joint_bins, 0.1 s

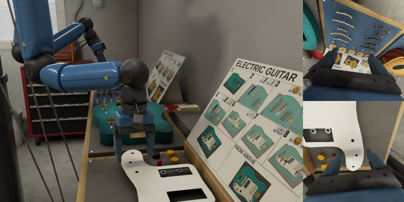R joints 45 -4 103 1 -100 -135, 314 -442 927, 0 2 -100, -100 -2 0, 79. L joints 21 -21 140 8 -98 -18, 352 286 1065, 37 0 -93, 0 100 0, 94. Torso joints 839. Base. Camera 151 -1036 1260, 32 90 -28, 94 -33 1

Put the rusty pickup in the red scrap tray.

122 125 141 133 119 171 136 128 128 128 128 128 128 255 128 128 128 128
